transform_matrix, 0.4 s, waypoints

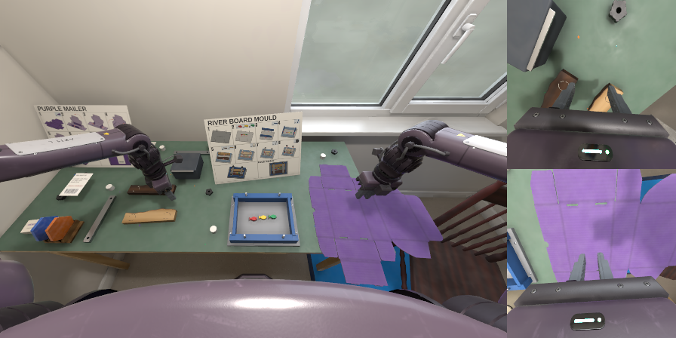R 438 -408 133, 0 0 -100, -1 -100 0, 22. L 485 342 85, 0 0 -100, -87 -50 0, 62. Base. Head 0 52. Camera 131 0 691, 61 0 -79, 0 -100 0
right matrix: 1.000 -0.011 0.003 0.438 -0.011 -1.000 0.000 -0.408 0.003 0.000 -1.000 0.133; gripper: 0.022
left matrix: 0.500 -0.866 0.002 0.485 -0.866 -0.500 -0.003 0.342 0.004 0.000 -1.000 0.085; gripper: 0.062
base: 0.000 0.000 0.000
head: 0.001 0.909

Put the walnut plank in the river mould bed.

right matrix: 1.000 -0.010 0.003 0.438 -0.010 -1.000 0.000 -0.408 0.003 0.000 -1.000 0.133
left matrix: 0.078 -0.997 0.006 0.522 -0.997 -0.078 0.006 0.456 -0.006 -0.006 -1.000 0.067
